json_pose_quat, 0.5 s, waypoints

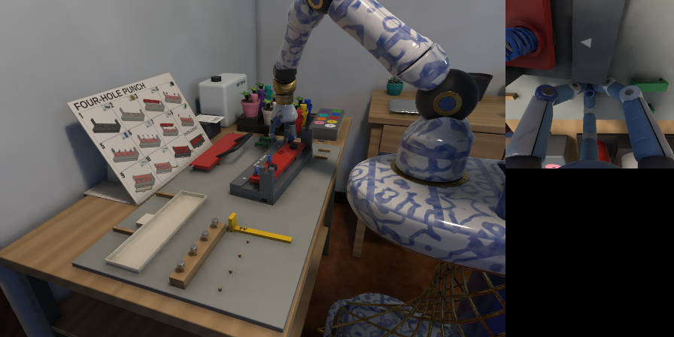R 468 -248 29, -1 0 -100, 86 -51 -1, 9, tips 0 -13 147, 11 6 147, -10 6 147. Base. Camera 209 743 453, 32 -83 -45, -94 -34 -3
{"arm": {"position": [0.468, -0.248, 0.029], "rotation": [0.003, -0.868, -0.496, 0.003], "gripper": 0.009, "thumb": [0.000, -0.013, 0.147], "index": [0.011, 0.006, 0.147], "middle": [-0.010, 0.006, 0.147]}, "base": [0.000, 0.000, 0.000]}

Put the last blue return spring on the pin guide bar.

{"arm": {"position": [0.464, -0.227, 0.096], "rotation": [0.002, -0.878, -0.479, 0.002], "gripper": 0.000, "thumb": [0.000, -0.006, 0.144], "index": [0.001, 0.001, 0.141], "middle": [-0.002, 0.001, 0.142]}}
